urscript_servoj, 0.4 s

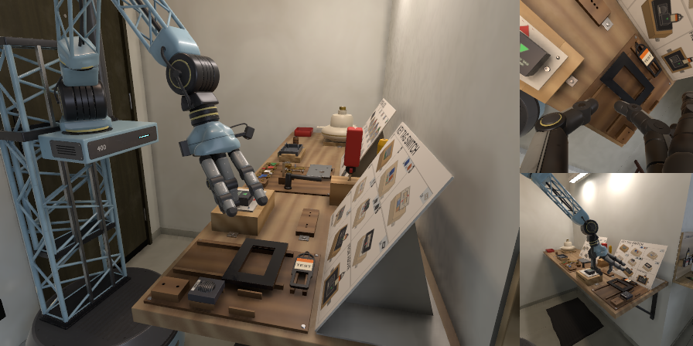R joints 35 34 17 105 -19 26 37, 741 -264 106, 29 -9 -95, 69 -66 28, 26, tips 0 -26 176, 30 123 158, 0 24 177, -30 122 160. Torso joints 509. Base. Camera 1051 -843 384, -36 88 -30, 93 37 -1
servoj([0.6103, 0.5848, 0.3035, 1.8375, -0.3393, 0.4514, 0.6491])
rq_move(211)
set_thumb([0.000, -0.026, 0.176])
set_index([0.030, 0.123, 0.158])
set_middle([0.000, 0.024, 0.177])
set_ring([-0.030, 0.122, 0.160])
set_torso([0.509])
set_base([0.000, 0.000, 0.0000])

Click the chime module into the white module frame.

servoj([0.7234, 0.7633, 0.4066, 1.5342, -0.4037, 0.7911, 0.1929])
rq_move(206)
set_thumb([0.000, -0.027, 0.176])
set_index([0.030, 0.124, 0.157])
set_middle([0.000, 0.025, 0.177])
set_ring([-0.030, 0.125, 0.157])
set_base([0.000, 0.000, -0.0001])
